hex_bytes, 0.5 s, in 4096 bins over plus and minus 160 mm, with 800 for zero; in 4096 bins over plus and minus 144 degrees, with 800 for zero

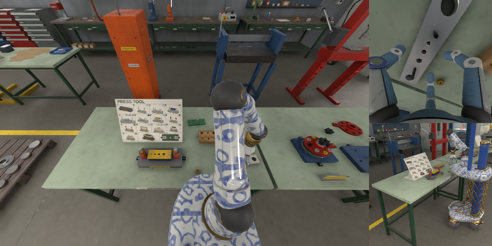R 338 705 336, 0 100 0, -10 0 99, 76, tips 0 -63 147, 33 19 146, -32 19 147. Base. Head 0 50. Camera 1604, 0 76 65, 100 0 0

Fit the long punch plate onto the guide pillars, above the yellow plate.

80B81A9828018017FB75E800800800800800800800800800800800800800800
